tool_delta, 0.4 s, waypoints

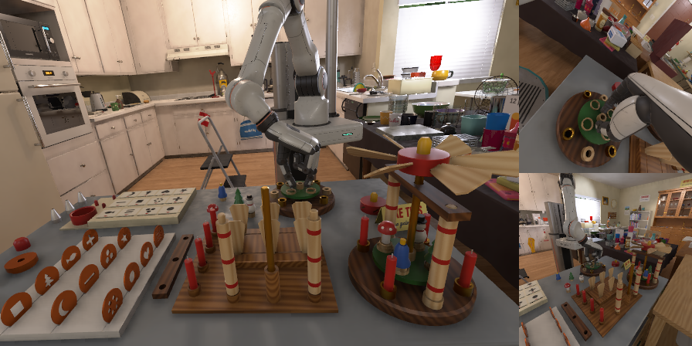R 99 303 710, 3 100 1, 99 -3 -10, 11, tips 22 42 176, 23 84 179, 9 64 89, -14 61 80, -31 59 73. Base. Camera 371, -3 35 94, 100 8 0

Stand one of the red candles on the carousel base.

R501501475500500500513t500493500i498513499m500499511r500496510l501496508 B500500500
